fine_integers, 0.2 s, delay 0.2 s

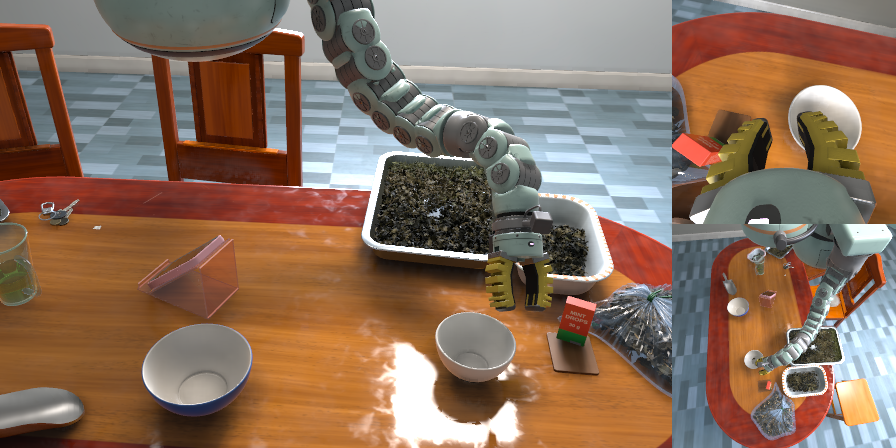R 549 -423 104, 5 -71 -70, -94 -27 20, 31. Camera 338 -1132 736, -6 81 -58, 100 8 0
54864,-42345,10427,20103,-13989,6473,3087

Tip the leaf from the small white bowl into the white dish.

53624,-44603,4833,20234,-13656,6656,2900
